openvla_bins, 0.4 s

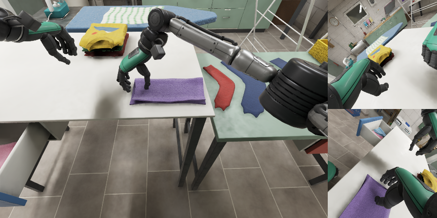R -91 -75 533, 7 65 76, -100 9 2, 46, tips 14 16 124, 21 77 125, 4 78 125, -13 78 122, -28 80 109. L -299 -168 495, 11 48 87, -20 87 -45, 22, tips 15 -28 125, 21 -65 125, 4 -66 125, -13 -66 122, -27 -69 109. Base. Head 0 42. Camera 1283, 0 -65 -76

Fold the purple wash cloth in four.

128 132 134 128 128 128 122 128 128 128 128 128 128 128 128 128 128 128 128 128 128 128 128 128 128 128 128 128 59 128 128 128 128 128 128 128 128 128 128 128 128 128 128 128 128 128 128 128 128
